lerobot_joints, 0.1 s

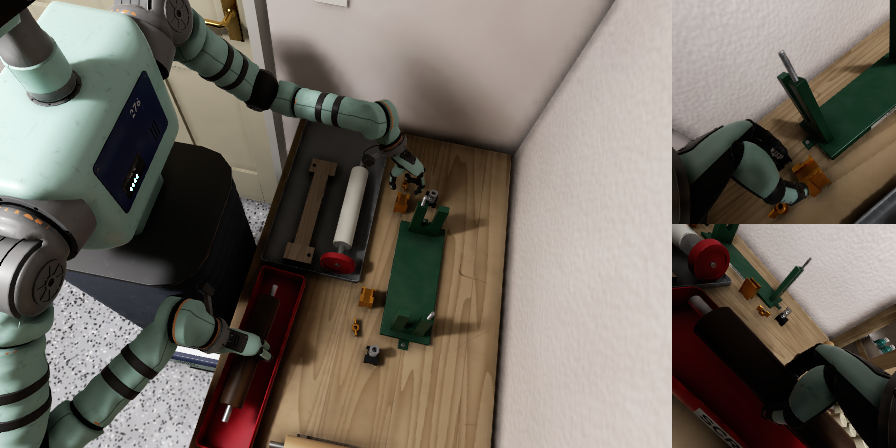R joints -3 51 -46 137 21 -92 96, 271 -213 856, 0 0 -100, 100 -8 0, 36, tips 12 14 104, 15 63 105, 2 63 105. L joints 22 21 -8 86 49 -74 33, 533 227 858, -1 -21 -98, -100 6 0, 28, tips 12 -11 104, 12 -67 105, 5 -36 62. Torso joints 335. Base. Camera 454 -355 1795, -7 44 -90, 98 19 2
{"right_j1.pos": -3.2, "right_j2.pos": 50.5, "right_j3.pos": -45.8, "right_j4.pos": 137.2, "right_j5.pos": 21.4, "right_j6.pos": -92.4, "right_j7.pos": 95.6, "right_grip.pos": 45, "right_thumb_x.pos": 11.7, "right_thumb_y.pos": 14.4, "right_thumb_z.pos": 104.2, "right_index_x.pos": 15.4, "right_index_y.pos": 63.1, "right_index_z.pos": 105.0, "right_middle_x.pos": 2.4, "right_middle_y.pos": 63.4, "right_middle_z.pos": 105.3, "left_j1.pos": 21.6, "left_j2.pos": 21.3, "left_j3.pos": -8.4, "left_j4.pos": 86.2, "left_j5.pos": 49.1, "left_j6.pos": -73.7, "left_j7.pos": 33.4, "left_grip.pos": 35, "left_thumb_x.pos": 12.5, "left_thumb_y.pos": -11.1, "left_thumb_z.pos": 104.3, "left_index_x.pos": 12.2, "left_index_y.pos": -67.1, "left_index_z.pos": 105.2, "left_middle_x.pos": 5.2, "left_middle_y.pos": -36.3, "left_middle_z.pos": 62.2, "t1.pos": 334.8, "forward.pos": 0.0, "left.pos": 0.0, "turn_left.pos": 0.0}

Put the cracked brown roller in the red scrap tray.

{"right_j1.pos": -3.0, "right_j2.pos": 50.2, "right_j3.pos": -45.7, "right_j4.pos": 137.2, "right_j5.pos": 21.7, "right_j6.pos": -92.8, "right_j7.pos": 95.5, "right_grip.pos": 27, "right_thumb_x.pos": 16.6, "right_thumb_y.pos": 54.5, "right_thumb_z.pos": 87.1, "right_index_x.pos": 16.7, "right_index_y.pos": 34.5, "right_index_z.pos": 95.1, "right_middle_x.pos": 4.1, "right_middle_y.pos": 47.2, "right_middle_z.pos": 100.0, "left_j1.pos": 21.6, "left_j2.pos": 21.3, "left_j3.pos": -8.4, "left_j4.pos": 86.2, "left_j5.pos": 49.1, "left_j6.pos": -73.6, "left_j7.pos": 33.3, "left_grip.pos": 35, "left_thumb_x.pos": 12.1, "left_thumb_y.pos": -10.8, "left_thumb_z.pos": 104.3, "left_index_x.pos": 12.2, "left_index_y.pos": -67.0, "left_index_z.pos": 105.2, "left_middle_x.pos": 5.2, "left_middle_y.pos": -36.5, "left_middle_z.pos": 61.9, "t1.pos": 334.9, "forward.pos": 0.1, "left.pos": 0.0, "turn_left.pos": 0.0}
